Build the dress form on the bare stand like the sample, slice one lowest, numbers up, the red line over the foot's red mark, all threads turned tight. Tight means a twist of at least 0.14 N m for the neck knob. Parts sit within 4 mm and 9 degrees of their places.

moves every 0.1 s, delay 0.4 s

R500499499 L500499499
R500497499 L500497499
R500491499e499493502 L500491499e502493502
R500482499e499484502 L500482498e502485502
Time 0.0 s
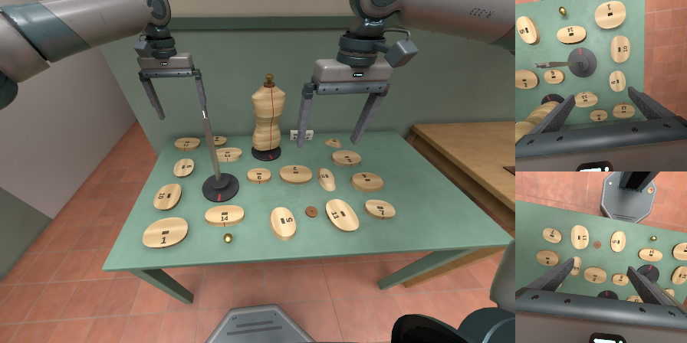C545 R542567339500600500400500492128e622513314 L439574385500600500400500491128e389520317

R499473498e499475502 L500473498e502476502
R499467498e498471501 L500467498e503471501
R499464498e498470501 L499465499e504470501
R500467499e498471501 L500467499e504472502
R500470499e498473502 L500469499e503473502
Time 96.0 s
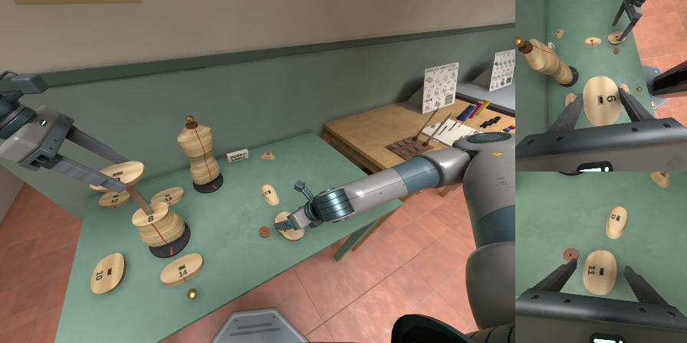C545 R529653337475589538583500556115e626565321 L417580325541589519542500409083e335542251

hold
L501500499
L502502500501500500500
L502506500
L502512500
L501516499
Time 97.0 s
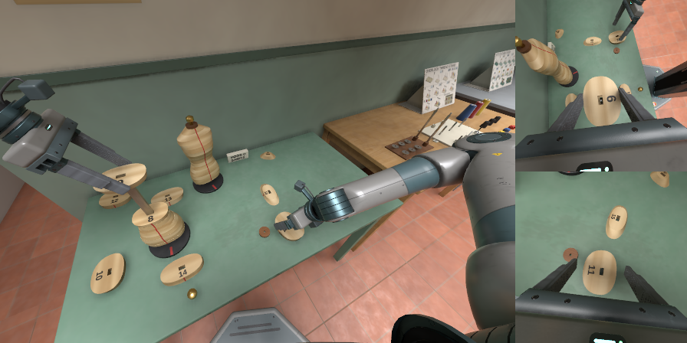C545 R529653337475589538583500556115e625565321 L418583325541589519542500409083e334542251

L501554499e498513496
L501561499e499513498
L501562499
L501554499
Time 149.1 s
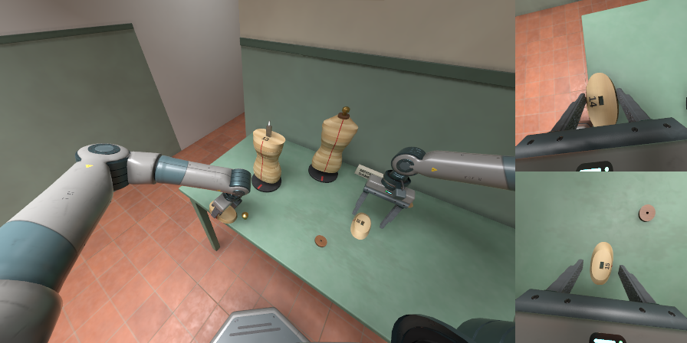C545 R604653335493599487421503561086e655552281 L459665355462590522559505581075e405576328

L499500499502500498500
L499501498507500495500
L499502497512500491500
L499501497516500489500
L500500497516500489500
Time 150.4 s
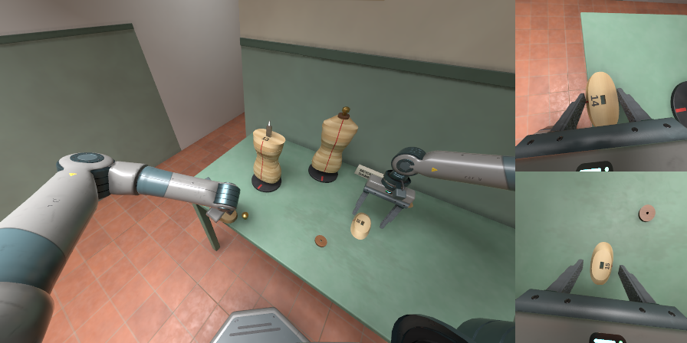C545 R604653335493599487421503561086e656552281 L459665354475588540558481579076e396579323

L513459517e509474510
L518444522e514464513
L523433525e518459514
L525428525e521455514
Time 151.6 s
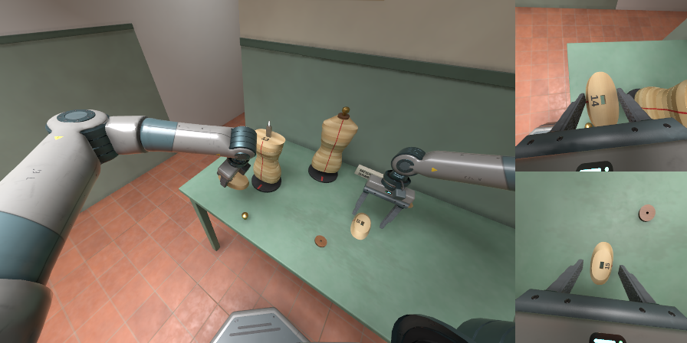C545 R604653335494599487421503561086e656552281 L475622370475588539558481580076e409550331

L531428526e541448496
L534432528e545456495
L538441531
L541456534
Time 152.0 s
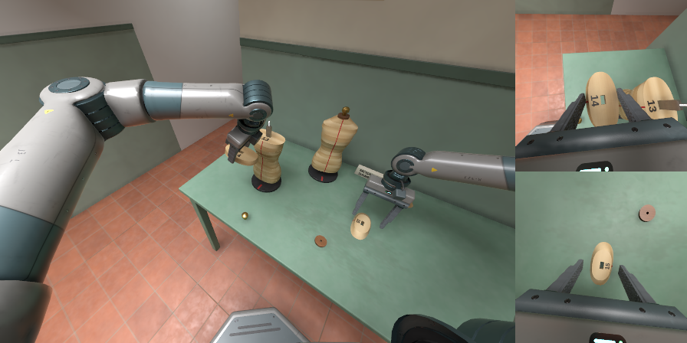C545 R604653335493599487421503561086e656552281 L484598378475588540558481579076e420534332

L542479535
L538499532
L525515522
L513519511
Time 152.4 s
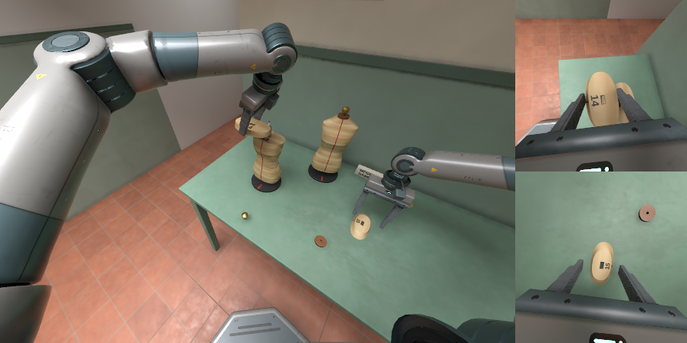C545 R604653335494599487421503561086e655552281 L496577387475589539558482579076e436522330

L503514503
L499507500
hold
hold
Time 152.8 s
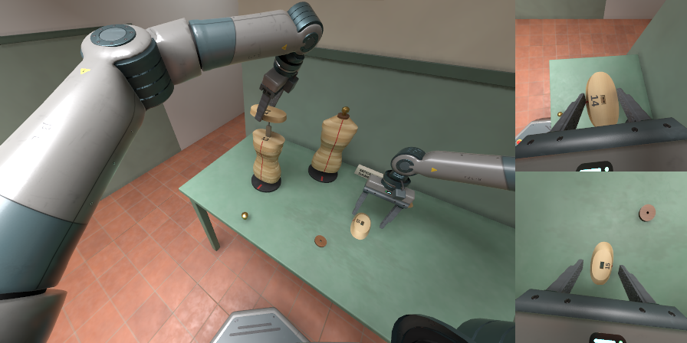C545 R604653335493599487421503561086e655552281 L507575397475589539558482579076e448523330

hold
hold
hold
L498500500500501499500
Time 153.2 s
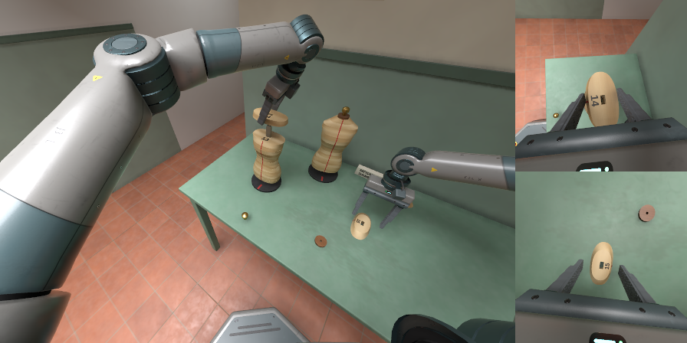C545 R604653335494599487421503561086e655552281 L508579398475588540558481579076e449525331

L497501500
L497507501
R499500499 L498514500
R498505499 L499519499
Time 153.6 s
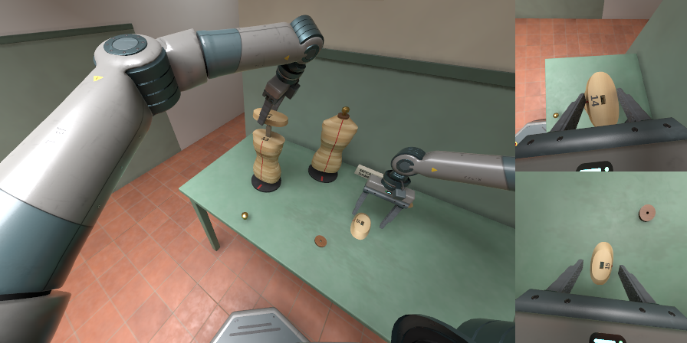C545 R604653335493599487421503561086e655552281 L508579398475588540558481579076e449526331

R497512498 L499522498
R497523498e497512507 L499526498e501510502
R497530498 L499530499e499518503
R498530498 L499531499
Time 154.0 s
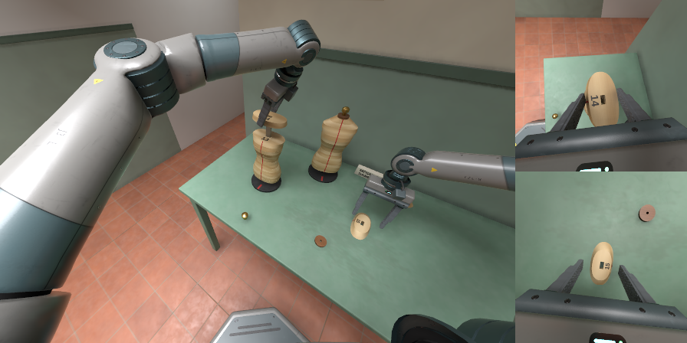C545 R604654335493599487421503561086e655552281 L508583398476588540559480578076e448528331

R499524498 L499527498500500499500
R499514499 L499518498
R499506499501501500477 L499508498500500500528
L499502498500500500500
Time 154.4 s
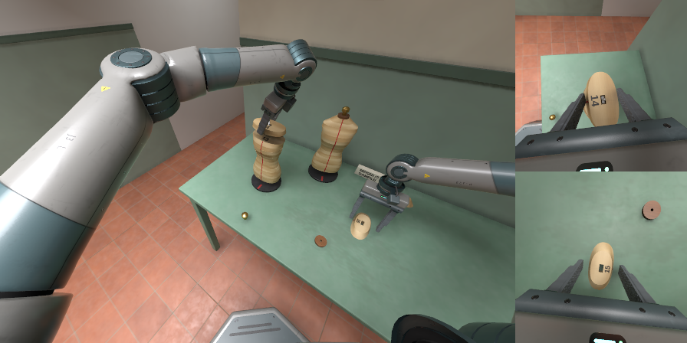C545 R603662334493599487421503561086e654556284 L507593398476588540559480578076e447532332

hold
hold
R498500499 L499498499
R491501500500503500500 L499489499
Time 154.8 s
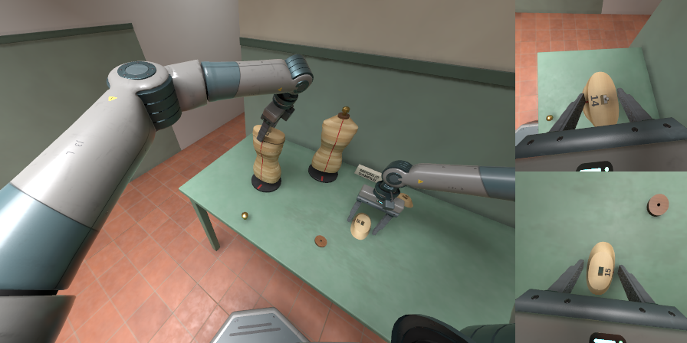C545 R603666334493599487421503561065e654557285 L508597398476588540559480578104e447535333

R481501502500507500500 L499477499
R465501505500514500500 L499457499
R451501507500519500500 L497442498
R440501509500524500500 L490437494500503500500
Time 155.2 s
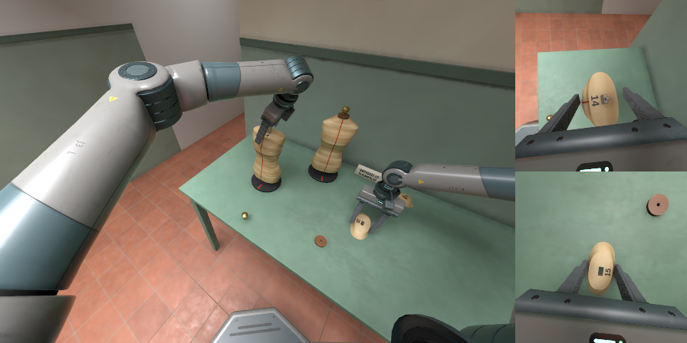C545 R602666335493599488422502562064e653557285 L507597398476588540559480578104e447535333

R435501509500526500500e473503542 L480445490499507500500
R432501509500527500500 L463466482498514501500
R431501508500527501500 L448488476497520501460
R431501505500527501500 L438511470496525502460
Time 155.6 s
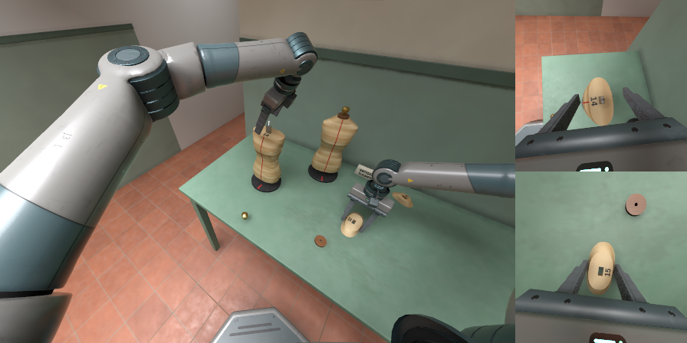C545 R592666337492599489432503573064e651557290 L507584398476588540559480578104e447529332

R431501501500527501500 L435526468495527502476
R432501496500528501500e465510536 L436538467495528502500
R434501490500528501500 L438543467495529503500
R435501483500528501500 L438547467495529503500
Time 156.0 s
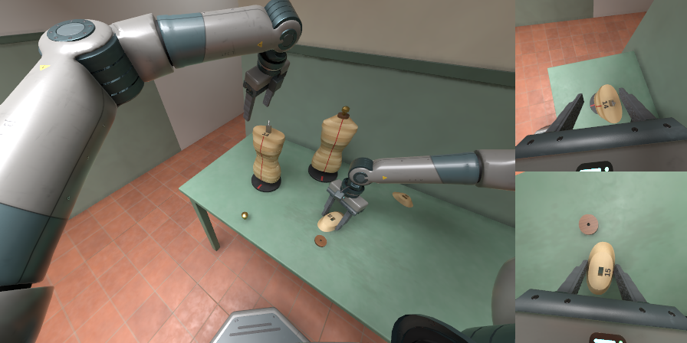C545 R569666340489599492460503592064e640559307 L493574392484589542573482565064e426522329

R437501477501528501500 L438547468496530504500
R439501472501529501500 L438547468496529504500
R441501469501529501500e461523526 L439547468496529504500e427531460
R442501467500529501500e457525525 L439547468497529504500e432529454
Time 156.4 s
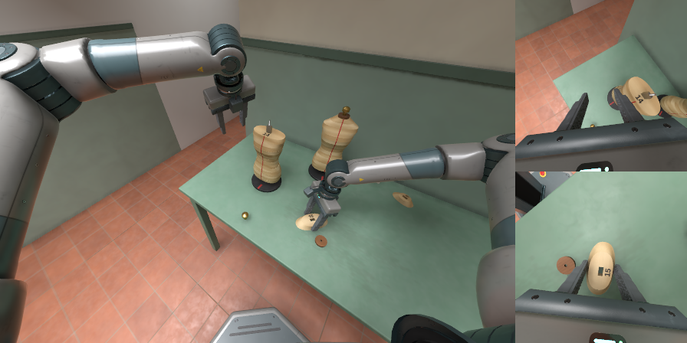C545 R548666339488599496490503599064e629562318 L473587382494591542591488539062e397530324

R443501466500529501500e453529524 L439547468497529504500
R445501466500529501500e451531522 L439547467498530504500
R448501468500528501500e450532519 L439546468498529505500
R457501473500524501500e456527515 L440545469499527505500
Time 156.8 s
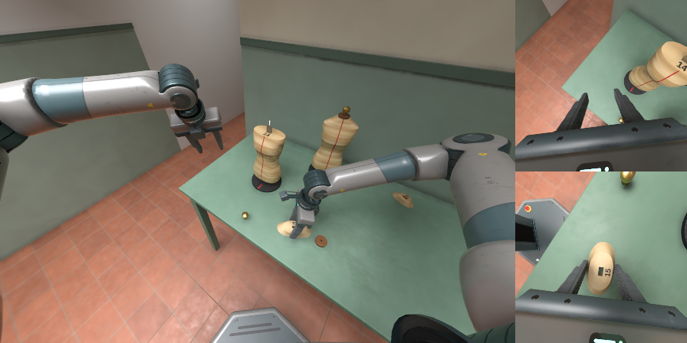C545 R529666330487599501522502598064e617569326 L453602372504592539599493507062e373541312

R468501479500518501500 L444542471499524504500
R482501487 L454534475499517503500
L467524482
L482514489500504501500
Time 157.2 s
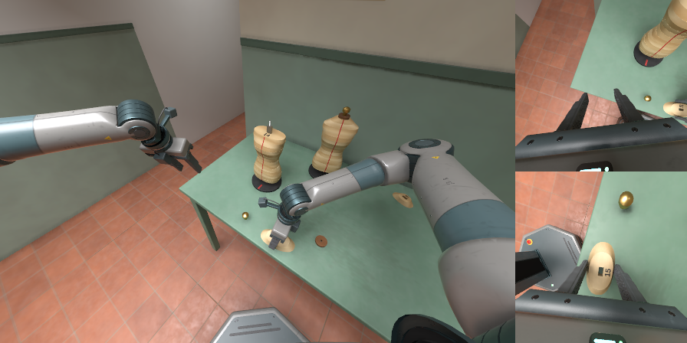C545 R513666320487599505551502586064e602578333 L433618362511593535597498475062e354550294

R500501499
hold
hold
L500499499
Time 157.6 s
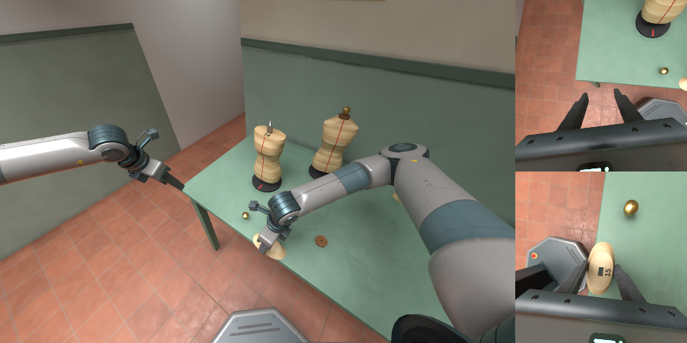C545 R508666318488599506558502581064e597581335 L421627356514594532592500461062e347554282

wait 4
L502499500
L503499500
hold
hold
hold
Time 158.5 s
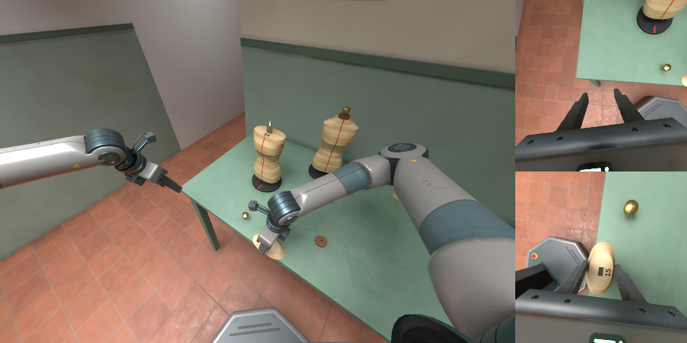C545 R508666318488599506558502581064e596581335 L420628355514594532592500460062e345555280

R501499499500500500500
hold
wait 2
R501499499500500500511
hold
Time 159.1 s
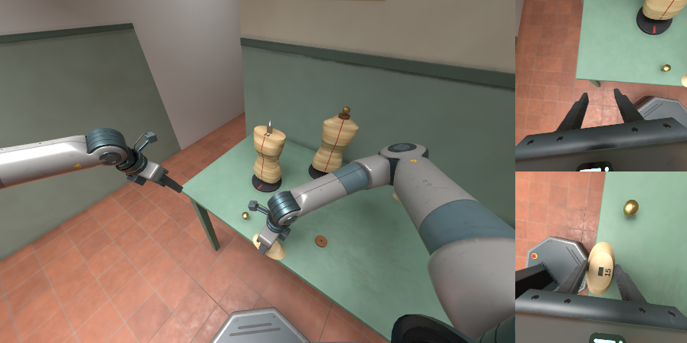C545 R508666318488599506558502581064e596581335 L420628356514594532592500460062e345555280

hold
R500500500
hold
R500500499505500497500
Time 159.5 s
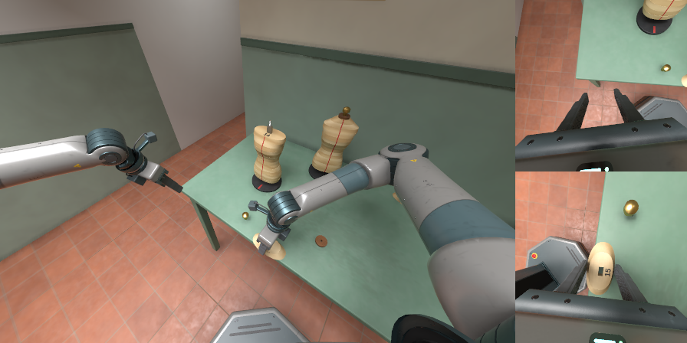C545 R508666317488599506558502581075e596581335 L420628356514594532592500460062e345555280

R500501498511500493500
R499501497516499489500
R498500497518499488500
R498498498515499490500
R499498499509499494486
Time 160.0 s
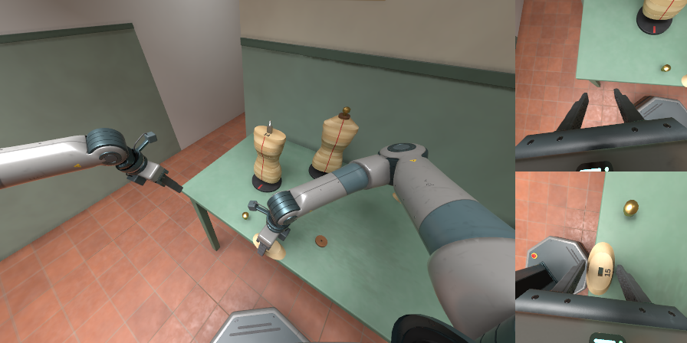C545 R508666318489599508558500581075e593582336 L420628356514594532592500460062e345555280

hold
R502499500
R504493502
R506483506500501500496
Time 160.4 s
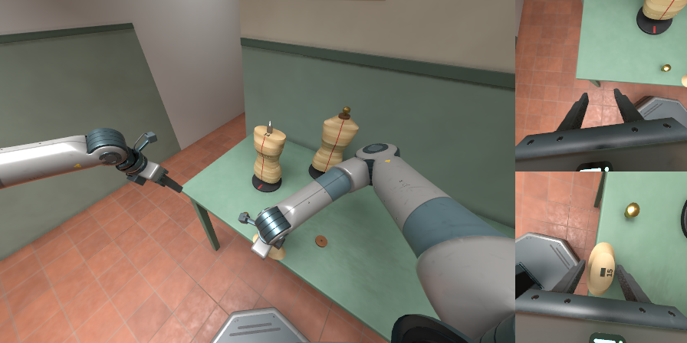C545 R508666317500597524556480580075e581585338 L420628356514594532592500460062e345555280

R510467515500505500500e515471505
R513452523500510500500e519460506
R514446529500520500500e518457506
R513446529500531500500e510462505
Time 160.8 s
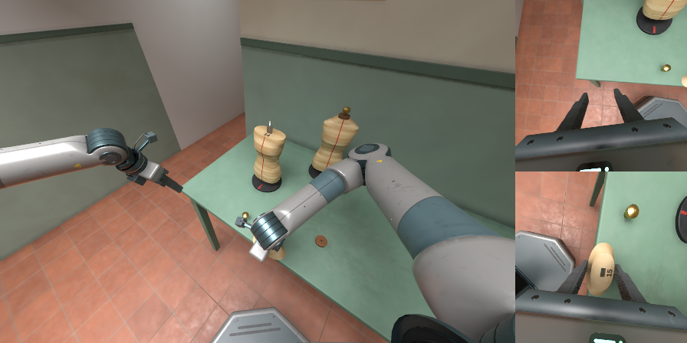C545 R508666317502596527555476580064e578585339 L420628356514594532592500460062e345555280

R511451529500538500500e504469504
R508453528500542500500e499471504
R507455527500542500500e496462504
R506455527501543499500e494456505 L501498499
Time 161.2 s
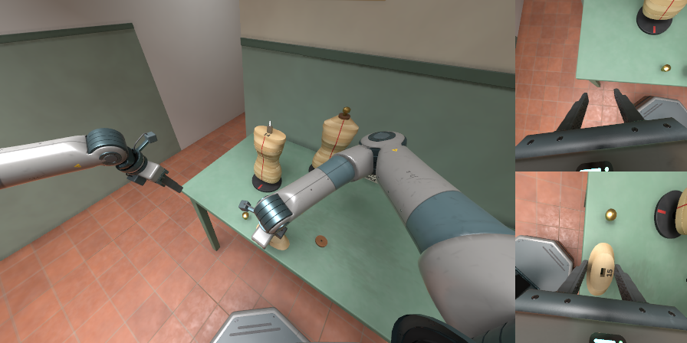C545 R511653324505596527563476574064e584574340 L420628356514594532592500460062e345555280

R505455527501543499500
R505456527501543500500e496453501
R504455527500543500500e498455499
R504456527500542500500e496454498
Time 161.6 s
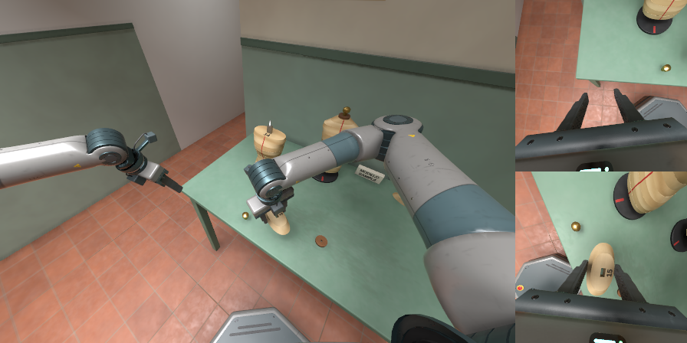C545 R514636334517596521591477534064e584560342 L420629355514594532592500460062e345555280

R503456526500542500500e496455496
R502456527501542500500e495461496
R502456527501543500500e495468496
R501457527501542500500e493472496
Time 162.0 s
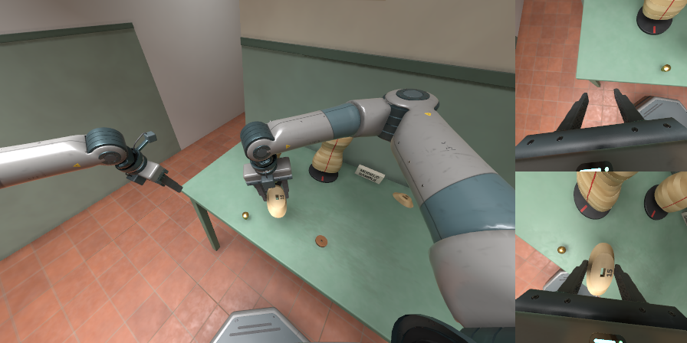C545 R516621343525596510596476487064e583545342 L420628355514594532592500460062e345555280

R501457528501542500500e492466494
R500457528501542500500e490467494
R500457529501543500500e491472494
R500458530501543500500e488470493
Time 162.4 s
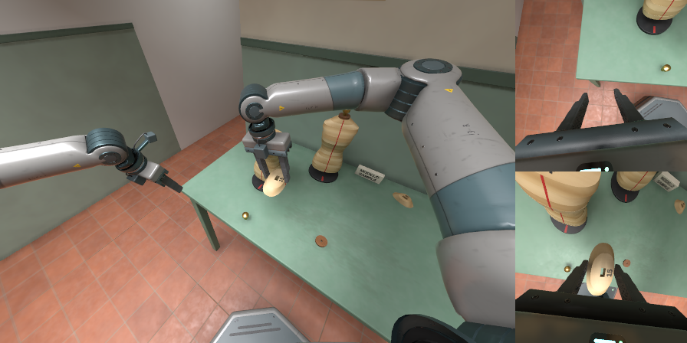C545 R516607352527596497579476443064e581533341 L420628355514594532592500460062e345555280

R500460531500542500500e485472493
R500460533500542500500e480468492
R499462535501542500500e478473493
R499464537501543500500e474475494
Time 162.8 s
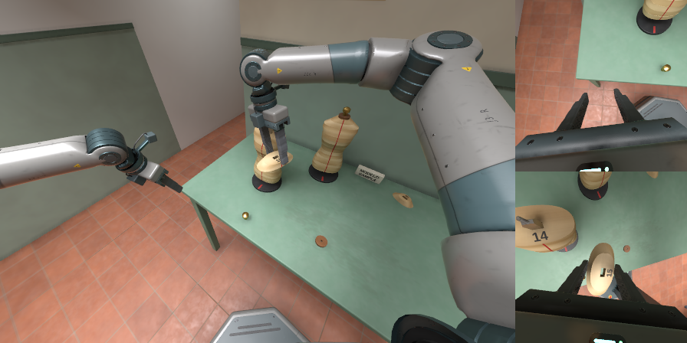C545 R516594362523596485543476413064e579522339 L420628355514594532592500460062e345555280

R499469540501543500500e471486498
R499475544501542500500e468498502
R499487547501537500500
R500498548501530500500
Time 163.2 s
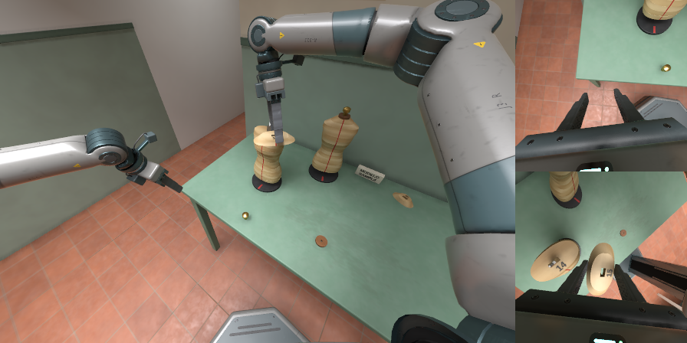C545 R515581373514596476497476403064e572512336 L420628355514594532592500460062e345555280

R500509541501521500500
R501517528501512500500
R501519514
R502514504
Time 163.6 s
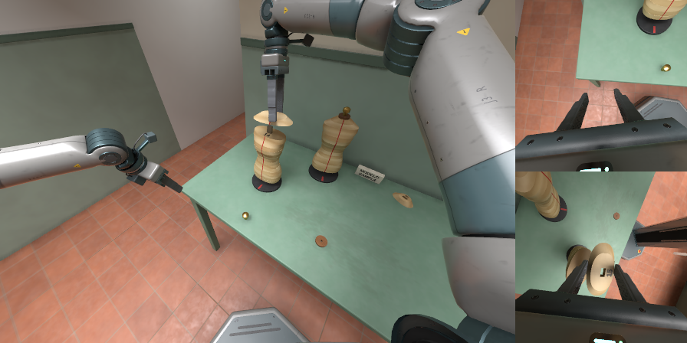C545 R515574388501596472454476414064e562513337 L420628355514594532592500460062e345555280

R502507499501500500500
hold
R501500498
hold
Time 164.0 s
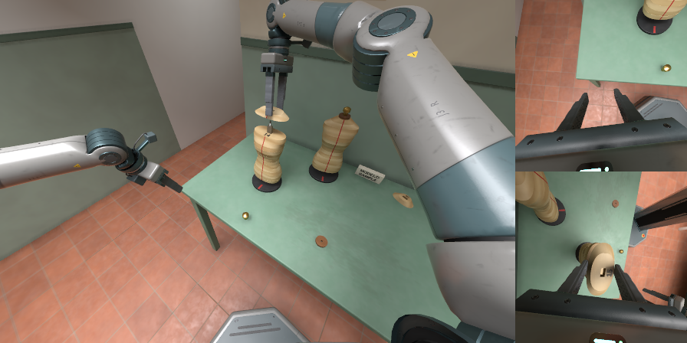C545 R515578397497596472442476422064e556519339 L420628355514594532592500460062e346555280

hold
hold
hold
hold
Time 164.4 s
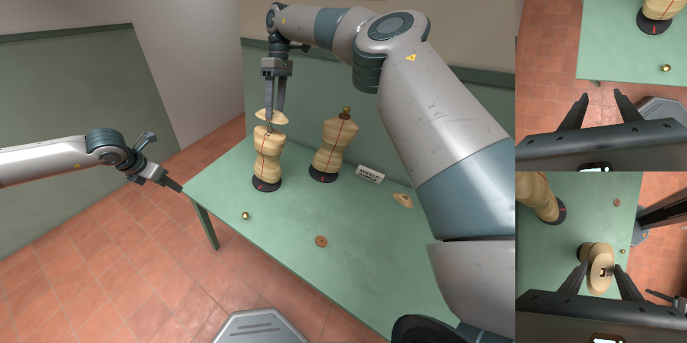C545 R515580398497596473442477422064e556520340 L420628355514594532592500460062e345555280

R502499498
R504500497
hold
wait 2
R502499498
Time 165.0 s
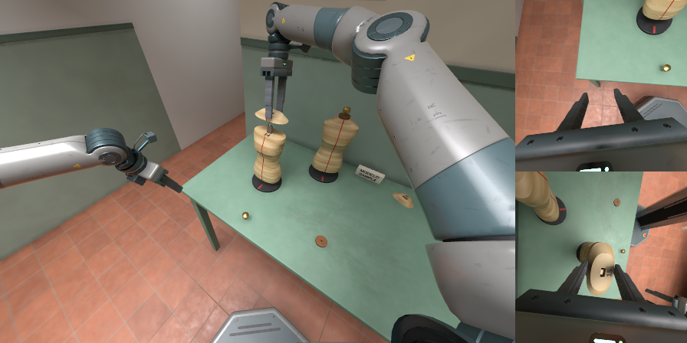C545 R515580398497596473442477422064e556520340 L420628355514594532592500460062e345555280

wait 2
R499500495500501500500
R497502493
R497507493
R499512495
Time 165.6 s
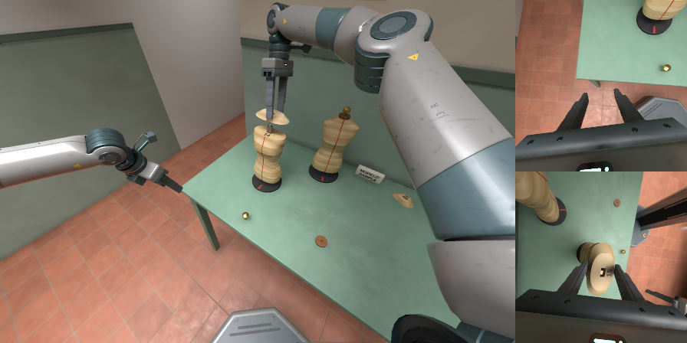C545 R515580397497596473442477422064e557520339 L420628355514594532592500460062e345555280

R500516497
R501519498
R501520498
R502522498
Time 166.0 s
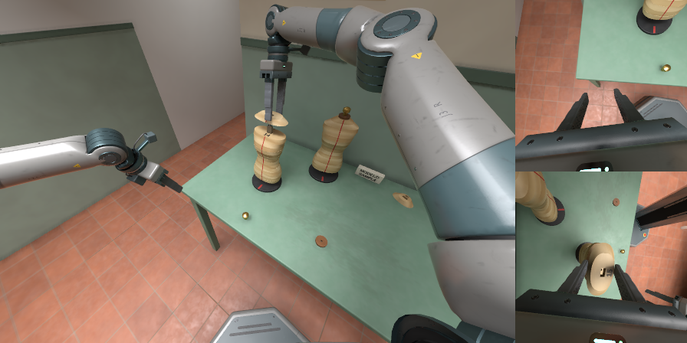C545 R514582396497596473441477422064e559520340 L420628355514594532592500460062e345555280

R502521498
R502519499
R502513498
R502507498500500500528
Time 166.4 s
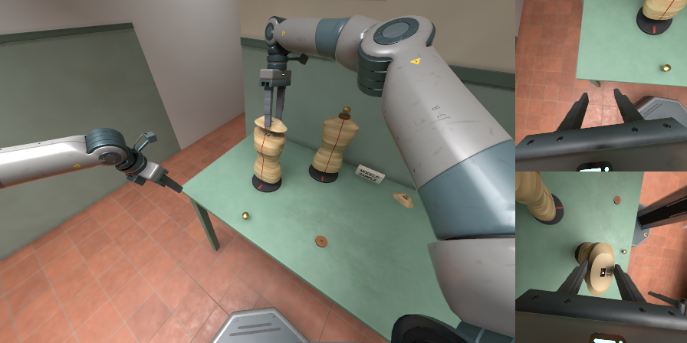C545 R514589396497596473441477422064e560522340 L420628355514594532592500460062e345555280

hold
hold
hold
R501498499
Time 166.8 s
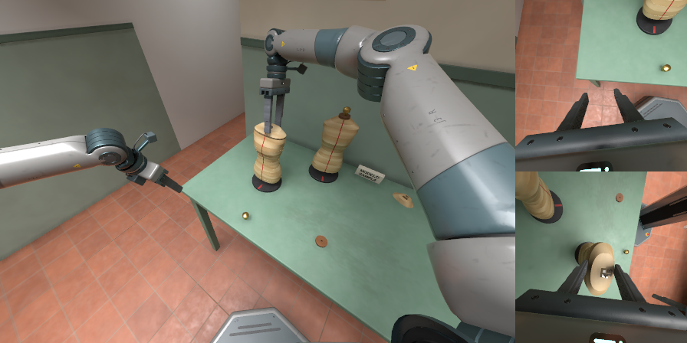C545 R514594396497596473441477422065e561524341 L420628355514594532592500460062e345555280

R501490501
R502481503
R509472503500499500500
R518471499500496500500
R536482489501488499500
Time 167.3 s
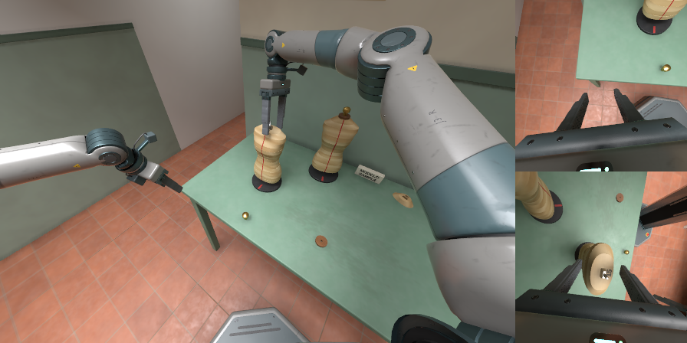C545 R514594396497596473441477422092e561525341 L420628355514594532592500460062e345555280

R553497478502479499500
R565512469503471498500
R569521466503466499500
R569527467503464499500e569495481
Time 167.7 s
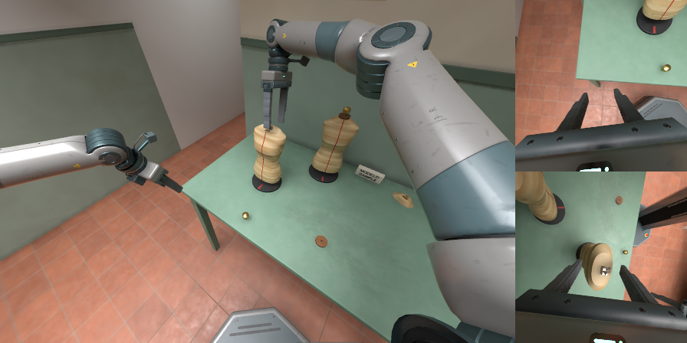C545 R516587397497596473442476422092e560522340 L420628355514594532592500460062e345555280

R569529469503463499481
R570530473504463499500
R572530477504463500500
R573530480504463501500
